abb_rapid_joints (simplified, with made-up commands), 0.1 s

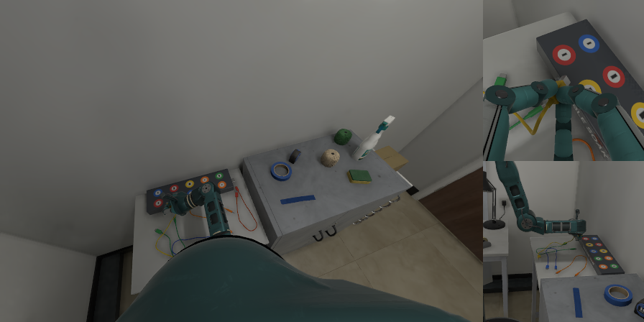R joints -5 11 79 71 -92 39, 493 226 117, 43 64 -64, 67 -70 -24, 4, tips 0 -16 151, 0 0 150, -13 8 151. Torso joints 772. Base. Camera 103 -17 860, 59 -14 -79, -23 -97 0
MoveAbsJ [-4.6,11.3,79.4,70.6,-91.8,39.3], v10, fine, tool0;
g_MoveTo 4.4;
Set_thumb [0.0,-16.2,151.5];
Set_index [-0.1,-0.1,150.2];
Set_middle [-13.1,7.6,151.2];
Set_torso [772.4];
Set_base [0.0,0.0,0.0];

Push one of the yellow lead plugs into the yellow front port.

MoveAbsJ [-5.1,11.1,81.3,71.6,-88.0,49.9], v80, fine, tool0;
g_MoveTo 0.0;
Set_thumb [0.0,-6.4,146.5];
Set_index [-10.9,-6.0,142.3];
Set_middle [0.0,0.5,144.2];
Set_base [0.2,0.0,0.0];
